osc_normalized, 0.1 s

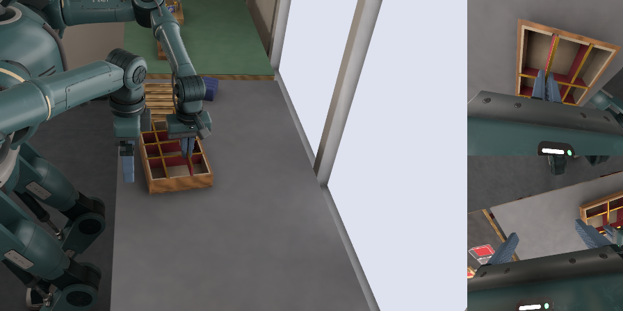R 312 -275 249, 0 0 -100, 0 100 0, 110. L 453 -41 70, 0 6 -100, -99 -14 -1, 4. Base. Camera 351 -1081 918, 17 76 -63, 99 -14 10

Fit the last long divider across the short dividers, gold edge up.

[0.000, 0.000, 0.000, 0.000, 0.000, 0.000, -1.00, 0.000, -0.004, -0.015, -0.016, -0.002, 0.000, 1.00, 0.000, 0.000, 0.000]
